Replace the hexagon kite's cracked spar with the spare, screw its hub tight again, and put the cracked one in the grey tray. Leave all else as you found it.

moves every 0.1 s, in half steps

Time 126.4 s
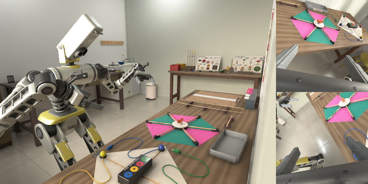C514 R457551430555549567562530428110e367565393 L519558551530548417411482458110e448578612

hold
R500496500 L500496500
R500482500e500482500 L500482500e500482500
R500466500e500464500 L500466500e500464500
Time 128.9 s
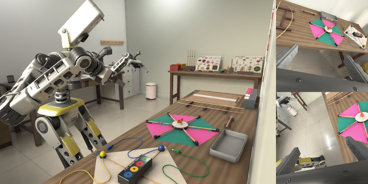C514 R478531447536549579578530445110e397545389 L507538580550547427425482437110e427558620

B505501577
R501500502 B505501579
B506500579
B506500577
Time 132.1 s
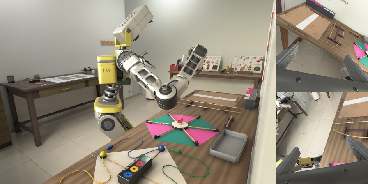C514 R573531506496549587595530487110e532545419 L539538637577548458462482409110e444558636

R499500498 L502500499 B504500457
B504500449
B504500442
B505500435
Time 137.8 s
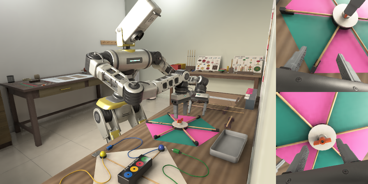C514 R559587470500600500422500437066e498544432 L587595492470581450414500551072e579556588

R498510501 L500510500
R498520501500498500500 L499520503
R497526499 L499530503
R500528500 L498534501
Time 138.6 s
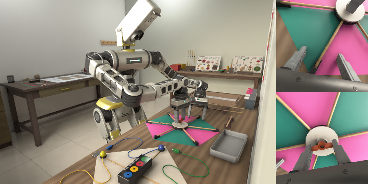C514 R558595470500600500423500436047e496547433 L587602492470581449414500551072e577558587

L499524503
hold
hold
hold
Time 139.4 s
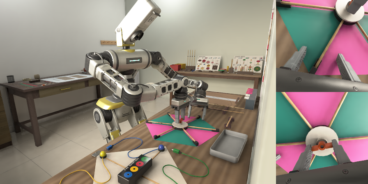C514 R558595470501600500436500423047e497546433 L587602492470580448414500551072e577559588

R500504500498422501500
R500504500498414501500
R500504500498416501500
R500504500498430501500
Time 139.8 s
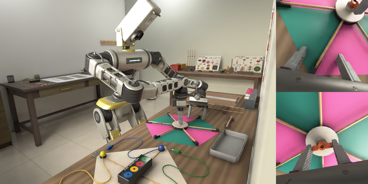C514 R558595470501600500490500400047e498542431 L587602492470580448414500551072e577559588

R500504500498448501500
R500504500498472501500
R500504500498490501513
hold
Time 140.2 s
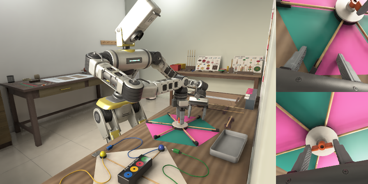C514 R558595470500600500507500400051e498541430 L587602492470580448414500551072e577559588

hold
hold
R506500499
R524500499
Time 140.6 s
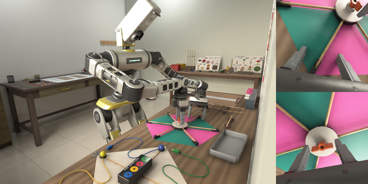C514 R559595470500600499508499400060e498541431 L587602492470580448414500551072e577559588

R540500495
R532500483
R512500476
R488500482502504499500
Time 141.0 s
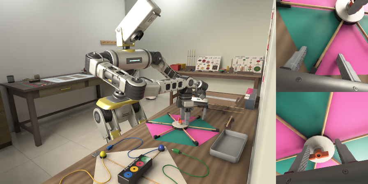C514 R564595466500600500508499400060e501539433 L587602492470580448414500551072e577559588

R472500494500510500500
R467500502500514500500
R467500502501512502500
R467502497501512502500
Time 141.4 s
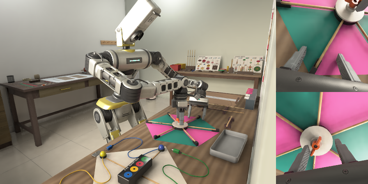C514 R556595466500600500499500400060e496541428 L587602492470580448414500551072e577559588

R467502493501512502500
R473502483500514500500
R481500474500514500500
R490500469500512500500
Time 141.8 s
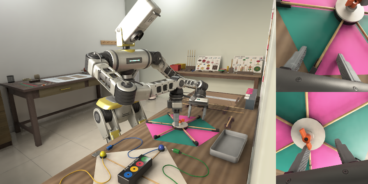C514 R551595463501600500489500401060e490542424 L587602492470580448414500551072e577559588

R497502468499512503500e484506491
R506502469499512503500
R514502475500512500500
R523500483500512500500
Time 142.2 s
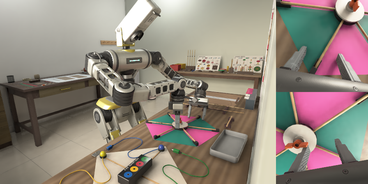C514 R552595457500600500480500402060e489542423 L587602492470580448414500551072e577559588

R526500489500514500500
R527500495500514500500
R527500495500514500500
R529502503500512500500
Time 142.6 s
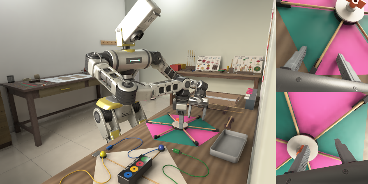C514 R557594456500600500470500405060e492542425 L587602492470580448414500551072e577559588

R528502510500512500500
R520500521500512500500
R513500529500512500500
R507502535500512500500
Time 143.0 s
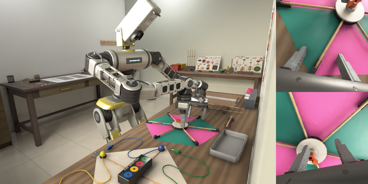C514 R561594459500600500463500407059e496542429 L587602492470580448414500551072e577559588

R498502535500514500500
R486502530500514500500
R477502521500512500500
R474502519500512500500
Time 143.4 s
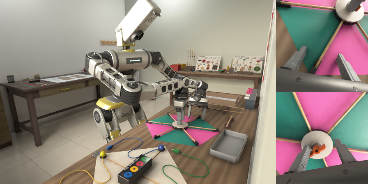C514 R558594466501600499453500412060e496543430 L587602492470580448414500551072e577559588

R473502517501512502500
R471502513501512502500
R468502508500512500500
R469500496500512500500
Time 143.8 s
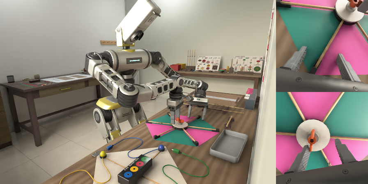C514 R552594469501600500445500416060e492546428 L587602492470580448414500551072e577559588

R472500485501512502500
R477502478501514502500
R481502474500514500500
R493502470500512500500
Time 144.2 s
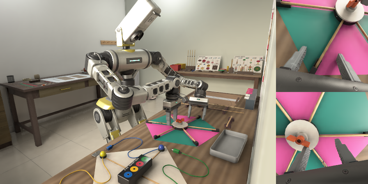C514 R546594464501600500437501423060e487547424 L587602492470580448414500551072e577559588

R506500472501512502500
R515500476499512503500
R519500481498512501500
R522502482500514500500
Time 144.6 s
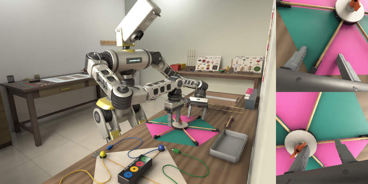C514 R549594460500600500430500429060e487546423 L587602492470580448414500551072e577559588

R524502481500514500500 L499524503
R527500490500512500500
R528500501500512500500
R529500512500514500500
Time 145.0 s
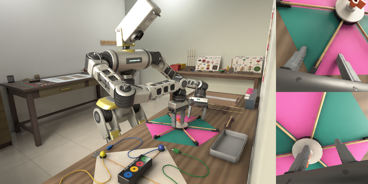C514 R554594458500600500423500436059e490545425 L587602492470580448414500551072e577559587

R526502520500514500500
R521502527499512498500
R514502531500512500500
R507502521
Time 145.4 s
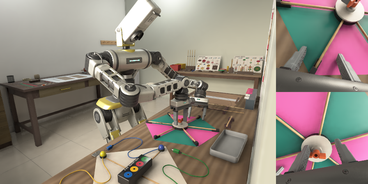C514 R558594464500600500418500443060e494546429 L587602492470580448414500551072e577559587

hold
hold
hold
R500502500500500500500
R497502506500502500500
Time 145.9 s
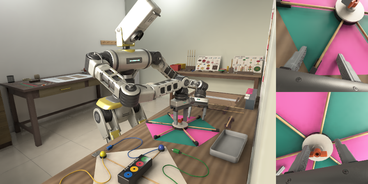C514 R557594464500600500417500444060e494546430 L587602492470580448414500551072e577559587

R490502519500508500500
R485502526500512500500
R484502529500512500500
R483500527501512502500
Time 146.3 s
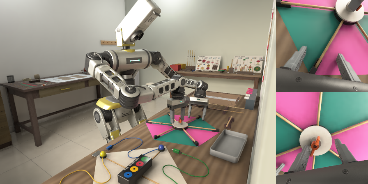C514 R554594470501600499413500451060e494548431 L587602492470580448414500551072e577559587

R479500525501512502500
R474502516500512500500
R471502504500512500500
R471502493501512502500e480498479
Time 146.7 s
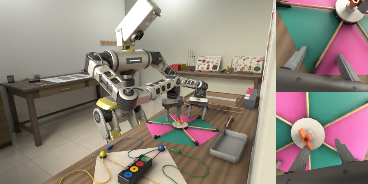C514 R548594472501600500409501459060e491550430 L587602492470580448414500551072e577559587

R472500485501512502500e480490475
R478500480501512502500e479494477
R489502474500514500500
R499502473500514500500
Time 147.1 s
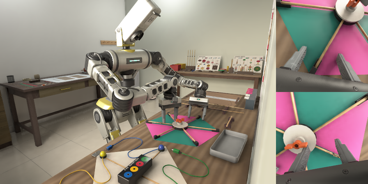C514 R544594468501600500405501468060e487549426 L587602492470580448414500551072e577559587

R507502474500512500500
R509500475500512500500
R511500474498514501500
R517500477498514501500
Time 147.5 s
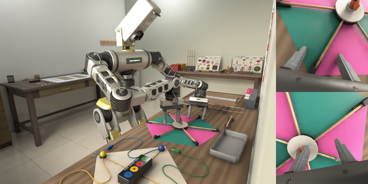C514 R546594463500600500403500477060e486549424 L587602492470580448414500551072e577559587

R525502487500512500500
R531502495500512500500
R533500503500514500500
R532500513500514500500
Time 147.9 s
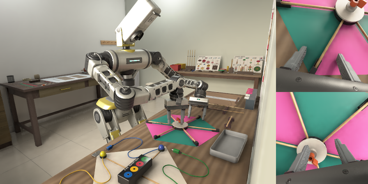C514 R551594462500600500401500485059e489548426 L587602492470580448414500551072e577559587

R529500521500512500500
R519502528500512500500
R508502532500512500500
R502502533500512500500
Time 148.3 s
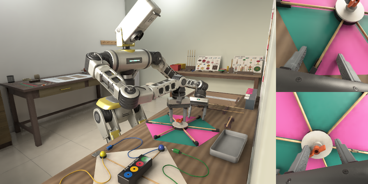C514 R555594468500600499400500496060e494548431 L587602492470580448414500551072e577559587

R501502536500512500500
R498502535502512499500
R490502532502512499500
R482500526501512502500
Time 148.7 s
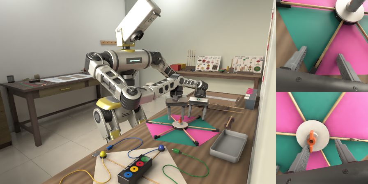C514 R554594474501600500400501504060e495550434 L587602492470580448414500551072e577559587

R475500520501512502500
R472502511500512500500e490496485
R469502501500512500500e486490478
R474502489501514502500e482496480
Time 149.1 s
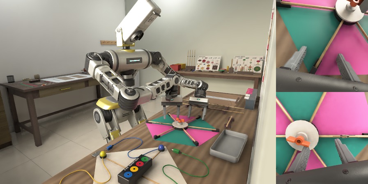C514 R548594477501600500401501513060e493550431 L587602492470580448414500551072e577559587

R481502481501514502500
R488502477501512502500
R494500476500512500500
R496500475498514501500
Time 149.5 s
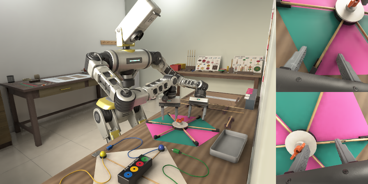C514 R544594472501600500403501524060e489551428 L587602492470580448414500551072e577559587

R498500471498514501500
R507502474500512500500
R517502477500512500500
R527502483501514502500
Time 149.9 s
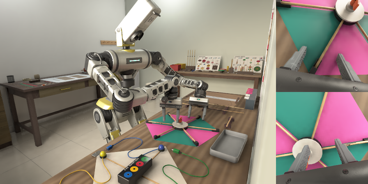C514 R546594467500600500406500533059e487550427 L587602492470580448414500551072e577559587

R535500488500514500500
R535500497500512500500
R534500509500512500500
R532500508500510500500
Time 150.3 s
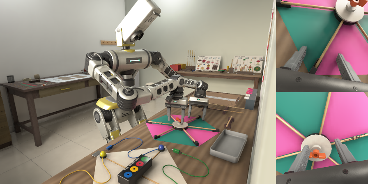C514 R553594468500600500409500542059e492549430 L587602492470580448414500551072e577559587

R529502496
R525502496
R522504511
R518504520
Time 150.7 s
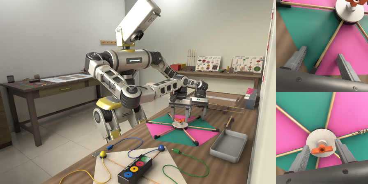C514 R558594469500600500410500543060e495548433 L587602492470580448414500551072e577559587

hold
R502502504
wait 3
R502502499
hold
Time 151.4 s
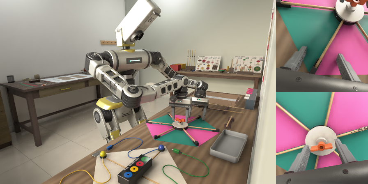C514 R558594470500600500410500543060e496548434 L587602492470580448414500551072e577559587

R504502498
hold
hold
hold
R502502499500500500477
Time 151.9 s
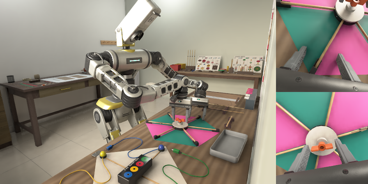C514 R558594470500600500410500543060e496548434 L587602492470580448414500551072e577559587

hold
hold
hold
R500502500500490500500
